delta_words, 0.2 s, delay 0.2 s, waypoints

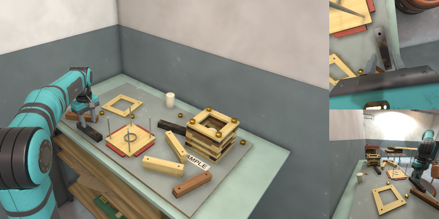R -324 698 907, 0 100 0, -65 0 -76, 42. Base. Camera 789, 1 57 82, 100 -2 0

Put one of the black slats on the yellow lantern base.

R down 41 away 1
